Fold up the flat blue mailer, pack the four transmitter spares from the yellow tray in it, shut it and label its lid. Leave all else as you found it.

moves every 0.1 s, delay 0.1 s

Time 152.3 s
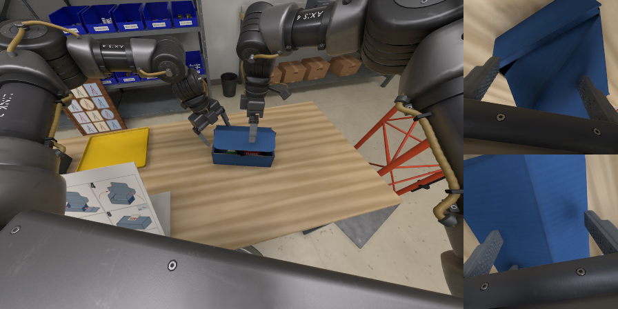C554 R518599347498598479492479403108e557514312 L488613356535594497568476569103e407535337 E510554

R501515494505499499492
R501518493507499499500 L500501499
R500514496507499500487 L499500500
R500509500508500500500 L497492504
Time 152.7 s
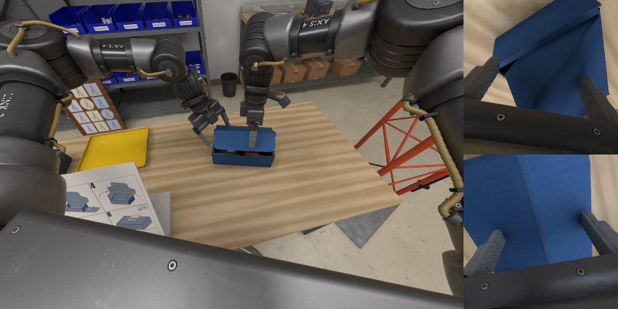C554 R518604345499599486493486401096e561515312 L488613356535594497568476569103e407535336 E510554

R500505503508500500494 L494483509
R501503505509500499500 L489474509
R501502505509500499495 L483471504500500500497e488481491
R500502505509500499500 L477472499501502501500e482480488
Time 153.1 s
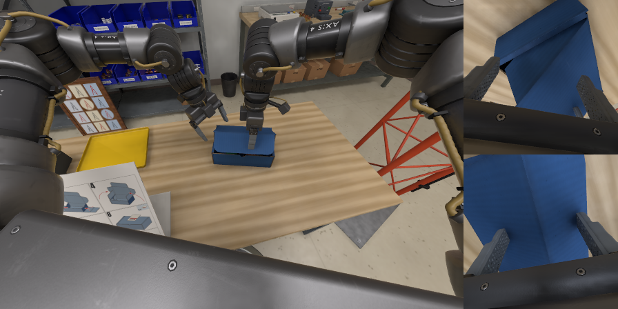C554 R518606346500600497492497400085e565515313 L485606358534594497569477569102e406532335 E510554

R500502504509500500493 L475476495502506502483e482480487
R500503504509500500500 L474481490505514504500
R500503505509500500490 L475486485508523506484
R501503506509500499492 L479491481509530508500
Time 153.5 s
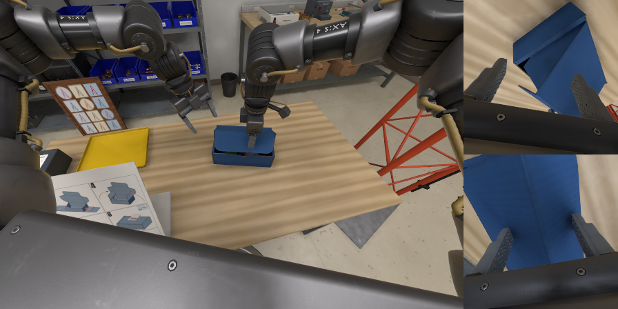C554 R519607348500600509492509401072e568515312 L475597356531595497577476559079e400524331 E510554

R501503506509500499490 L484495480509531509500
R501501508509500499486 L491498486506521507500
R501500509509500499500
R500500506506500500497 L499500500500502501500
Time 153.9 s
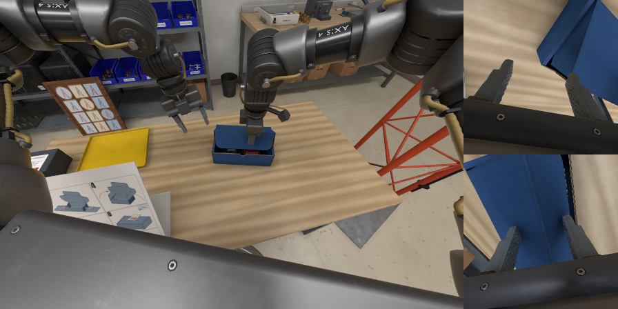C554 R519607350502598520493520402055e568514312 L470596350521598499594480528070e398519328 E510554

R500500503
hold
hold
hold
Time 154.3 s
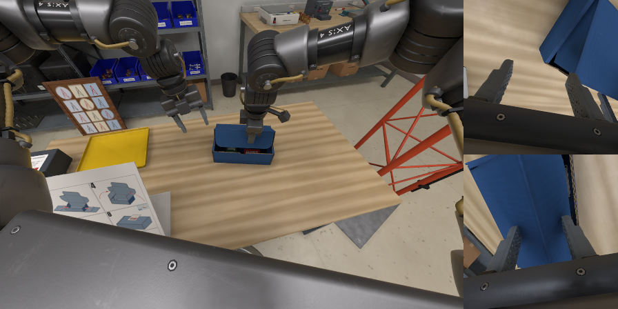C554 R519607351501597524493524403054e569514312 L470595350521598498594480527070e399518328 E510554

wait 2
R501507502507500499497
R501512502513499498500
R500514500513499499500
R500512498509499500500e496503501
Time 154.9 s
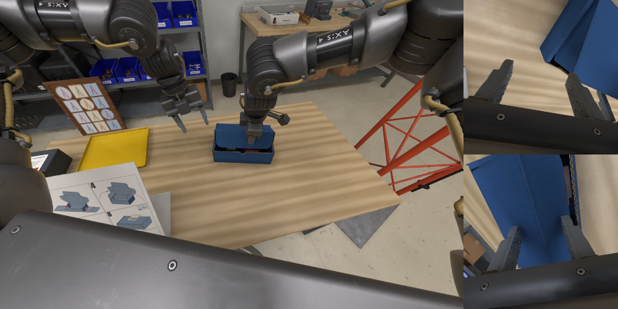C554 R519609352502595532493532405052e568514312 L470595350521598498594480527070e399518328 E510554

R500511498505500500500
R500511498
R500512498
R500512497498500500520
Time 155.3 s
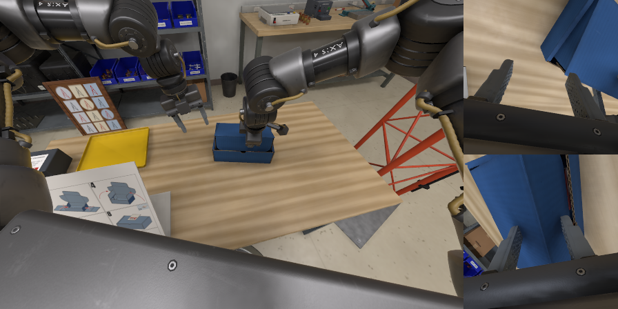C554 R519612351503592540494540409052e567515313 L470595350521598498594480527070e399518328 E510554

R500510494489500500500
R500506490480500501530
R499504489476500502500
R499504489477500502500
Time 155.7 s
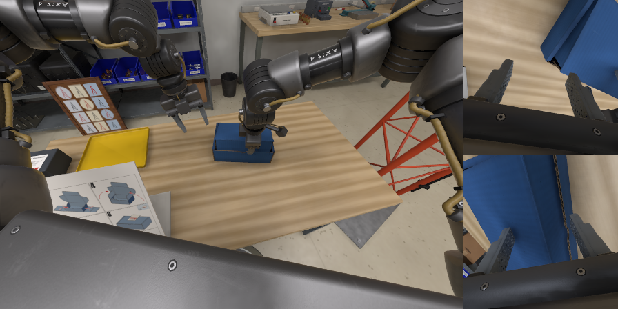C554 R519615348502596529494529404081e568518314 L470595350521598498594480527070e399518328 E510554

R499507491479500502500
R499508494482500501500
R499508497487500501500
R500508498492500500500
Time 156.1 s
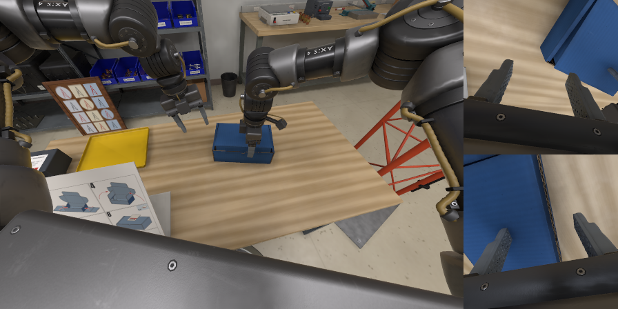C554 R518617345500600502493502400082e567522315 L470595350521598498594480527070e399518328 E510554

R500508498
R500508499
R500508499
R500507499
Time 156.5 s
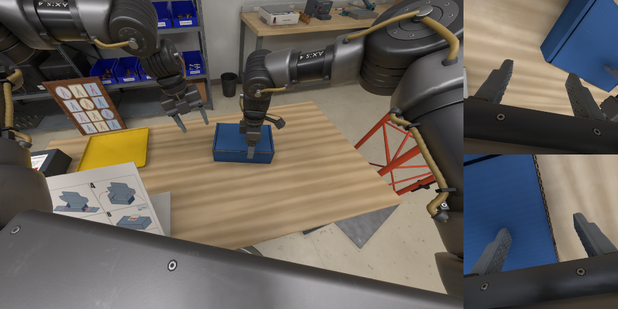C554 R519620345500600495493495400082e566525316 L470595350521598498594480527070e399518328 E510554

hold
R500503499
R500496499
R500490499
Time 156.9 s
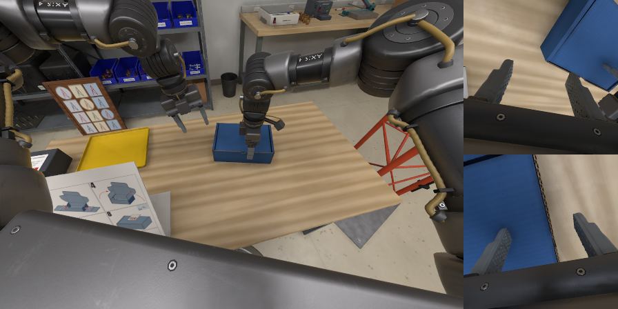C554 R518621345500600496493496400082e566526316 L470595350521598498594480527070e399518328 E510554

R500490499e499490497
R500494499
hold
hold
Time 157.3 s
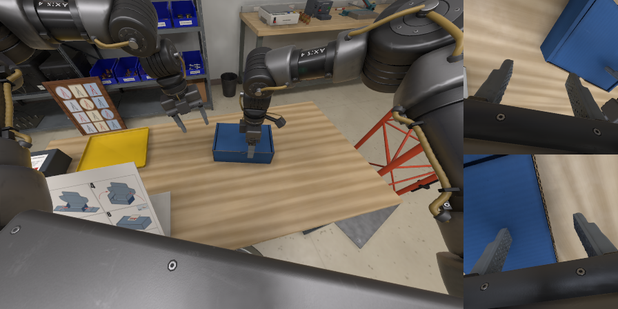C554 R518618344500600495493495400082e566523315 L470595350521598498594480527070e399518328 E510554

hold
hold
R500499500
R500496500e500496500 L500495499e500494500
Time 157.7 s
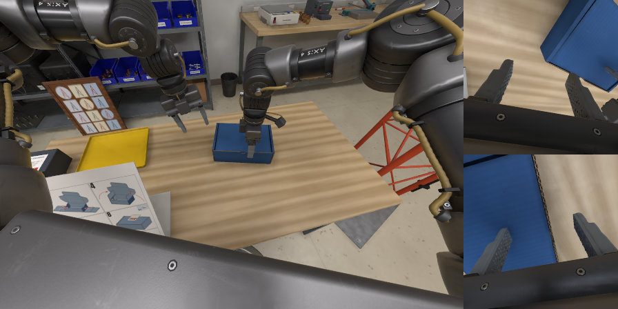C554 R518618344500600495493495400082e565523315 L470595350521598498594480527070e399518328 E510554

R500489500e500489500 L500488500e500487500
R500480500e501481500 L501479500e500479500
R500473499e501475499 L501473499e500475499
R500472500e501474499 L501472499e500474499
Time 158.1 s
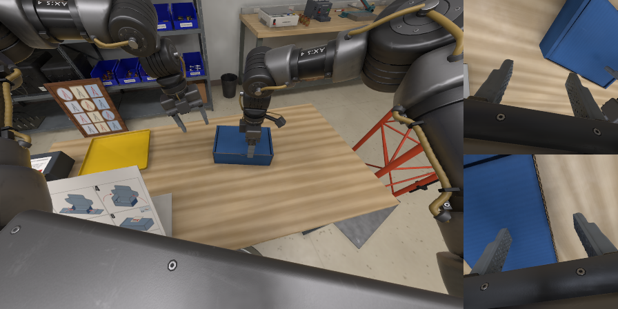C554 R518618344500600495493495400082e565524315 L470595350521598498594480527070e399519328 E510554

R500473500e500475499 L500474500e500475499
R500476500e500477500 L500477500e500478500
R500477500e500477500 L500477500e499478500
R500478500e500478500 L500478500e499478500
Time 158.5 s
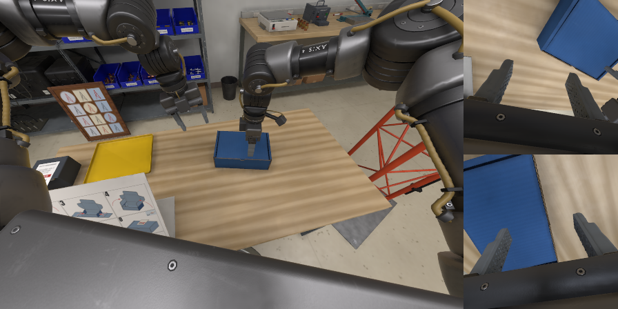C554 R518616345500600495493495400082e566523315 L470594350521598498594480527070e399518328 E510554

R500478500e500478500 L500478500e500478500
R500479499e500479500 L500479500e500479500
R500484500e500482501 L500483499e500481501
R500491500e500488502 Le499488502
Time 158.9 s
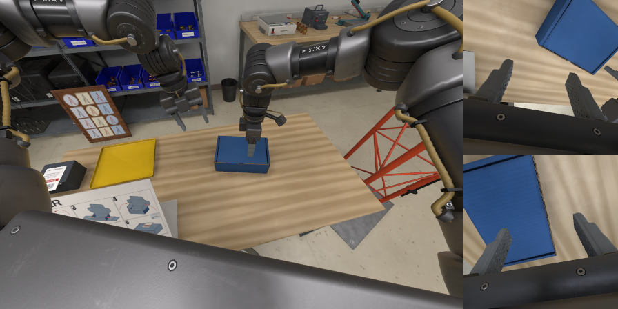C554 R518616344500600495493495400082e566523315 L470594350521598498594480527070e399518328 E510554

L500498500
hold
hold
hold
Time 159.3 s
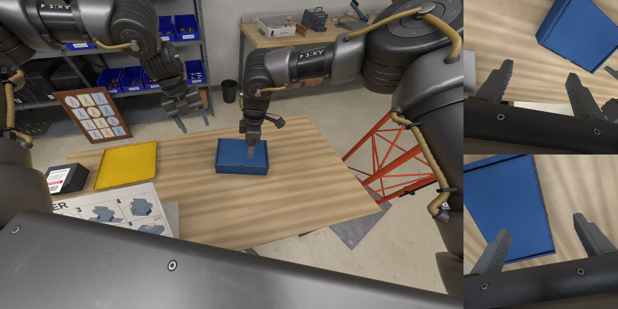C554 R518619344500600495493495400082e565524315 L470596350521598498594480527070e399519328 E510554

hold
B500500503
B501500516
B503500534
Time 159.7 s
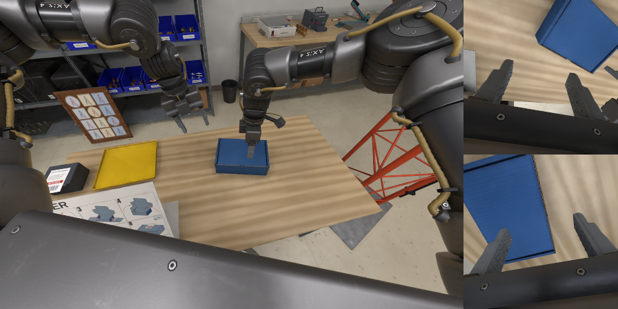C554 R518619345500600495493495400082e565524315 L470596350521598498594480527070e399518329 E510554

L497500500 B505500551
R496500500499499500500 B506500562
B506500566
L499499499 B506500563
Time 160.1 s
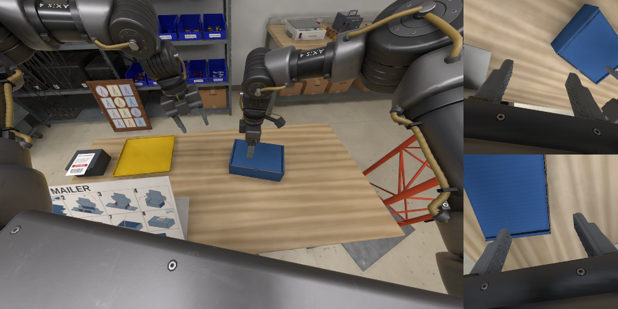C554 R518619344500600494494494400082e568524313 L470596349521598498594480527070e401518330 E510554

B505500554
B503500540
R502499500 B501500521
R502499500 L502500500
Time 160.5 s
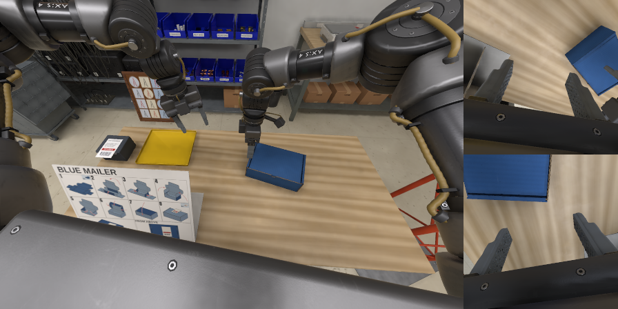C554 R518619344500600494494494400082e566524315 L470596349521598498594480527070e400518329 E510554

R503500500 L503500500
hold
R501500500
hold
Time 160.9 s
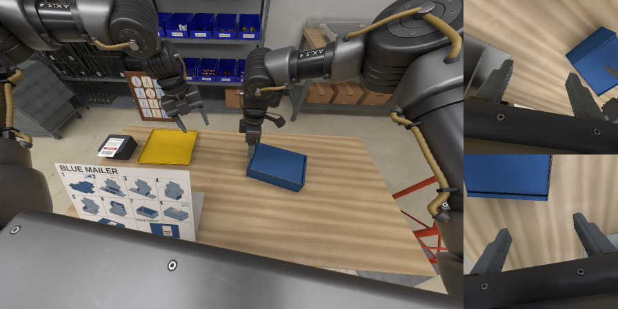C554 R518619345500600494494494400082e565524316 L470596350521598498594480527070e398518328 E510554

hold
hold
hold
R525498492501496500497 L478506516501492501503
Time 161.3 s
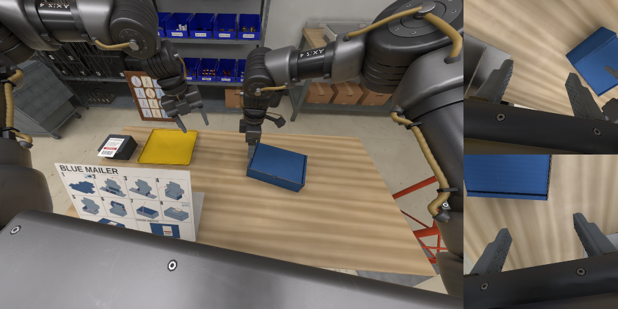C554 R518619345500600494494494400082e565524316 L470596350521598498594480527070e399518328 E510554

R549496484502492500500 L455513532502483502507
R567495478503490501500 L437519540502477503500
R568496477503489501494e567486482 L436520538502477503510
R568496477502488500500e562486478 L435520534503477503500
